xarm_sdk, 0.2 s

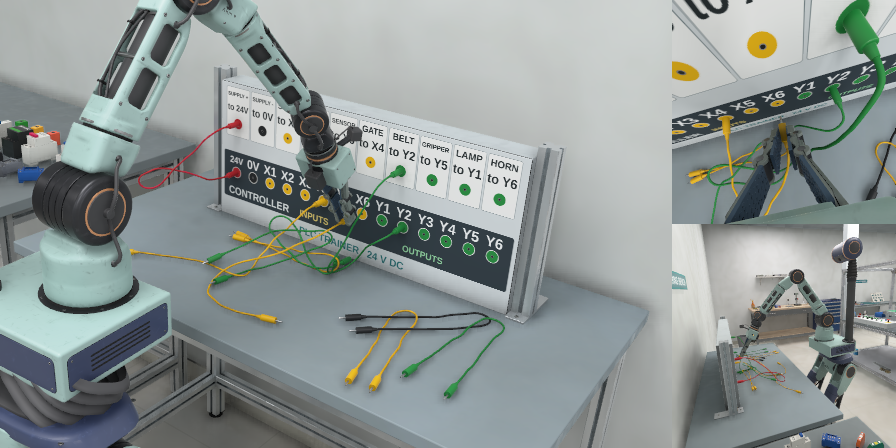R 613 -111 135, 50 -3 -87, -8 -100 -1, 11. Base. Camera -715 -863 796, 79 46 -41, 52 -85 6
arm.set_servo_cartesian([613.4, -110.6, 135.4, -179.7, -29.9, -4.6])
arm.set_gripper_position(69)
base.move(0.0, 0.0, 0.0)

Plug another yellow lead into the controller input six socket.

arm.set_servo_cartesian([626.3, -111.6, 134.5, -179.4, -30.3, -4.2])
arm.set_gripper_position(2)
